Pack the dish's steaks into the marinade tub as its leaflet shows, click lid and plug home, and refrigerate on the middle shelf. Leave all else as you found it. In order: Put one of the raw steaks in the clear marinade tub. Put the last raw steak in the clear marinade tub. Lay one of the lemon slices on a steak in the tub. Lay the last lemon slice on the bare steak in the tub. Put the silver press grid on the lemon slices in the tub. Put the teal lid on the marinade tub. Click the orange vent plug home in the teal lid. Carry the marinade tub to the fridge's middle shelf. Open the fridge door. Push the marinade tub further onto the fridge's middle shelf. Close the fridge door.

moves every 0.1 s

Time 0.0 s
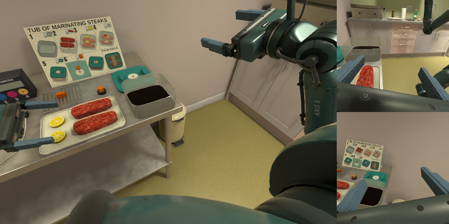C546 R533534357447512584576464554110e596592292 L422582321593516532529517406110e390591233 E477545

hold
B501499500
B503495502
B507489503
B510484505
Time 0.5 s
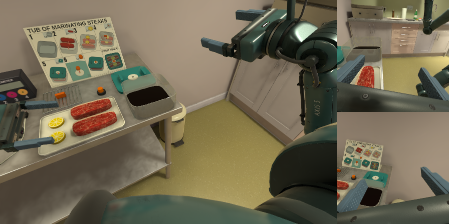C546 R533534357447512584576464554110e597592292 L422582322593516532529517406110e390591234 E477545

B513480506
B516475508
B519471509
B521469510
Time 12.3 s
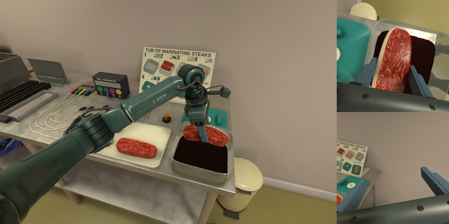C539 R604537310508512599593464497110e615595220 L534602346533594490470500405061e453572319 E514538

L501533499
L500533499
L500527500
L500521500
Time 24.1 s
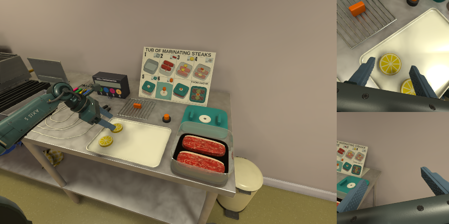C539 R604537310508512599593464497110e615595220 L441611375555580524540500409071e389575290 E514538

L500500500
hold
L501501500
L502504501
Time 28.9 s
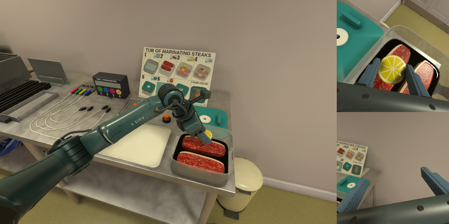C539 R604537310508513599593464497110e615595220 L535605347560580508513500401052e438586312 E514538

L500522500
L500516500
L500511500501500500509
L500505500
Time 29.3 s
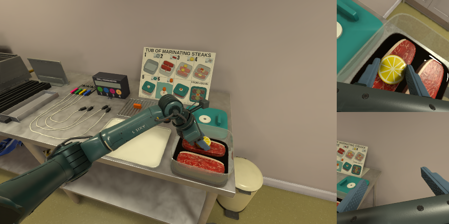C539 R604537310508512599593464497110e615595220 L535612347560580508513500401052e437589310 E514538

hold
hold
hold
hold
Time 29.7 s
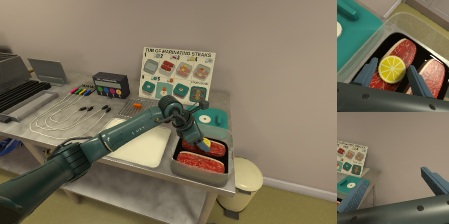C539 R604537310508512599593464497110e615595220 L535613347560580508513501401061e437589309 E514538

L499494500
L497486500
L493475500
L487468500500500500510
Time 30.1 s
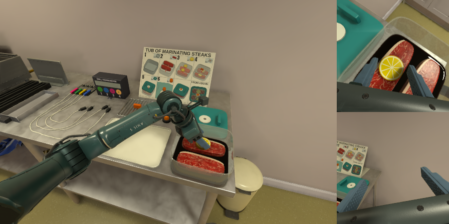C539 R604537310508512599593464497110e615595220 L533607347560580508513501401061e436587311 E514538

L474470502
L460477503
L452487504499501500500
L449496505e461498487
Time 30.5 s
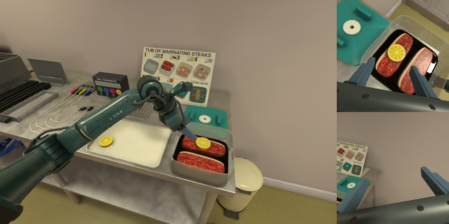C539 R604537310508512599593464497110e615595220 L518597348560580508513500401071e424583311 E514538

L448501506e461499484
L448504505e461498481
L448507505
L449509505500501500500
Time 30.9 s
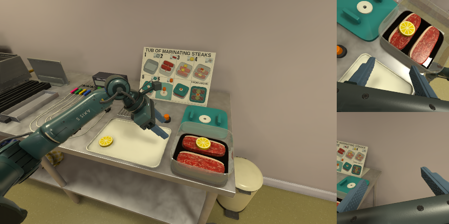C539 R604537310508512599593464497110e615595220 L495598351560580508513500401071e407582303 E514538

L449511505
L448512504
L448512504
L449512505
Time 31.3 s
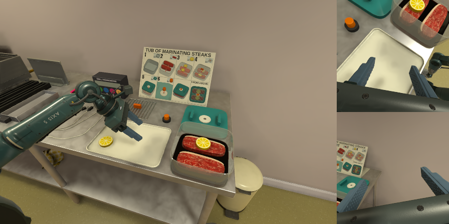C539 R604537310508512599593464497110e615595220 L472603353560580508512501401071e393577292 E514538

L450512505499501500500
L449512504
L451512504
L455511504
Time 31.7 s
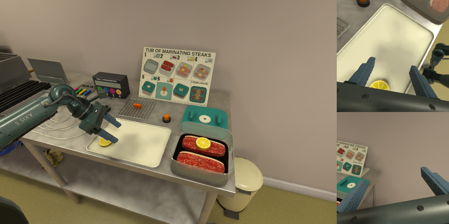C539 R604537310508512599593464497110e615595220 L451608355560580506511500401071e384572284 E514538

L463509503
L470507503
L479505502
L487503501
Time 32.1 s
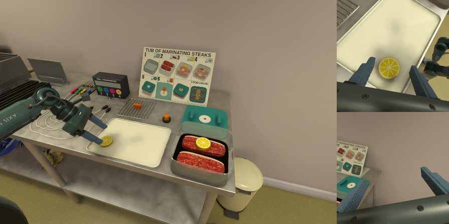C539 R604537310508512599593464497110e615595220 L437611356560580506511500401071e381569281 E514538

L494501500
hold
L500500500
hold
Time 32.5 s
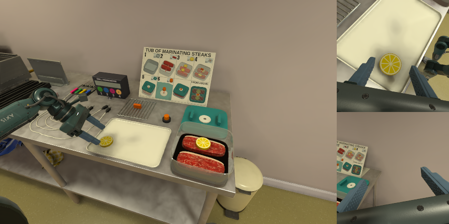C539 R604537310508512599593464497110e615595220 L436611356560580506511500401071e380568281 E514538

L501501500
L503504501
L505507501
L506511501
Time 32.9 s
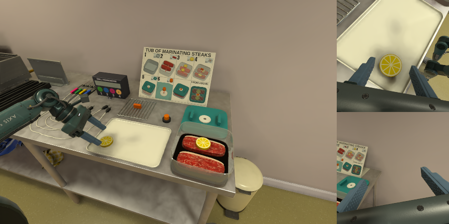C539 R604537310508512599593464497110e615595220 L437613356560580506511500401071e381569281 E514538

L507514501
L506515501
L504513501500500500481
L502510500
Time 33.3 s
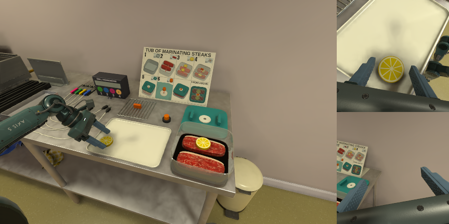C539 R604537310508512599593464497110e615595220 L439619357560580506511500401066e383573282 E514538

L501507500
L501504500
hold
hold
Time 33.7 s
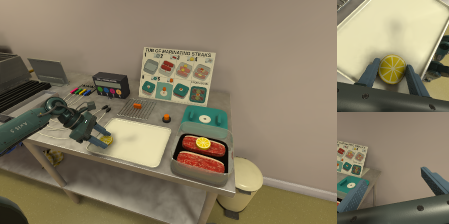C538 R604537310508512599593464497110e615595220 L439620357560580507511500401052e383573282 E514538

L502496499
L505489498
L509478498
L513469496
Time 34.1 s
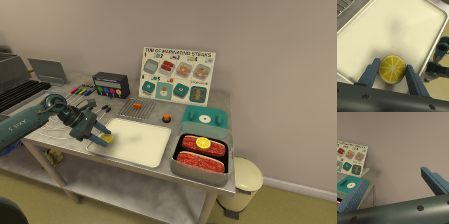C539 R604537310508512599593464497110e615595220 L442616356560580506511500401052e383572282 E514538

L520463494500501500500
L527461492500502500500
L535467489500503500500
L541474487500504500500
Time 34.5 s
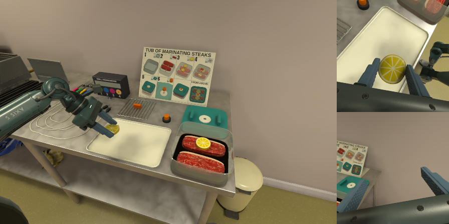C539 R604537310508512599593464497110e615595220 L453600352560580505508500400052e383569285 E514538

L545484486500506500500
L547492485500507499500
L548497484500507499500
L548499484500506500500
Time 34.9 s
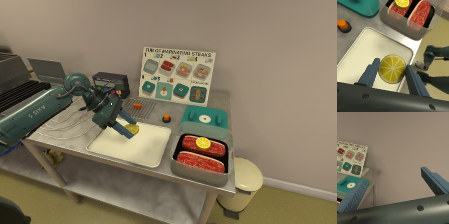C539 R604537310508512599593464497110e615595220 L473596346560580499499500400052e391574293 E514538

L549500484500506500500
L549501484500507500500
L548501484500507500500e534515519
L548500484500506499500
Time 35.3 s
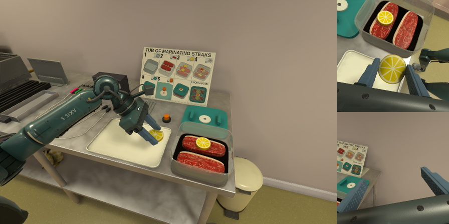C539 R604537310508512599593464497110e615595220 L494596339559580493489500401052e405580302 E514538

L548500485500506499500
L548500485500507500500
L545500485500507500500
L541500486500505500500
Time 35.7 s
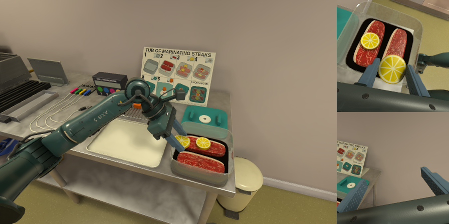C539 R604537310508513599593464497110e615595220 L515596332559580487479500402052e421583309 E514538

L534500489500504499500
L527500491500504499500
L519501494
L512500496501501500500
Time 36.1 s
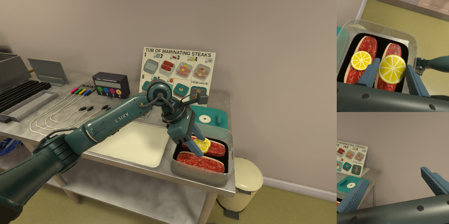C539 R604537310508512599593464497110e615595220 L527596328558580484474500403052e431584312 E514538

L505500498
hold
hold
L500506500500501500500
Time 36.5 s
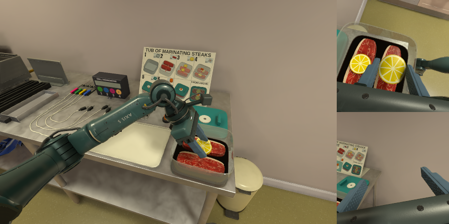C539 R604537310508512599593464497110e615595220 L528596327558580484474500404052e432584312 E514538

L500513500
L500522500
L500527499
L500527499500501500500
